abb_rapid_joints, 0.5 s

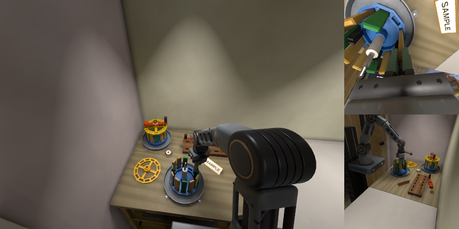R joints -14 17 119 0 43 164, 434 91 169, 0 0 -100, 50 -87 0, 8. Torso joints 545. Base. Camera 27 177 769, 80 10 -59, 12 -99 0
MoveAbsJ [-13.5,17.3,119.4,0.3,43.4,163.5], vmax, fine, tool0;
g_MoveTo 8.0;
Set_torso [544.9];
Set_base [0.0,0.0,0.0];

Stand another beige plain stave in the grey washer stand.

MoveAbsJ [-14.0,19.9,119.9,-0.5,40.3,165.0], vmax, fine, tool0;
g_MoveTo 0.0;
